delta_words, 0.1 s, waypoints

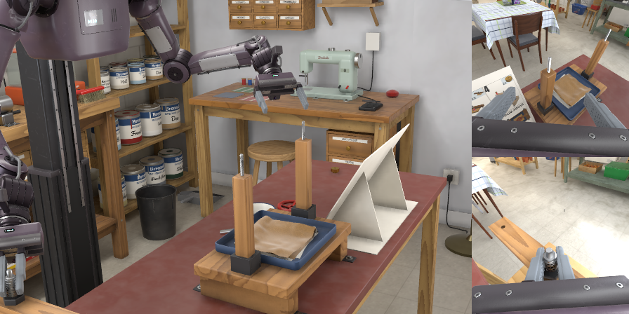R -421 526 944, 20 54 -82, -97 0 -24, 17. L 123 371 1632, 23 50 -84, -96 0 -26, 110. Base. Camera 1476, -1 30 95, 100 4 0

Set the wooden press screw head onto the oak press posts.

R left 2 up 2 cw 1 close 17 L left 2 up 1 tipaway 0 B500500500
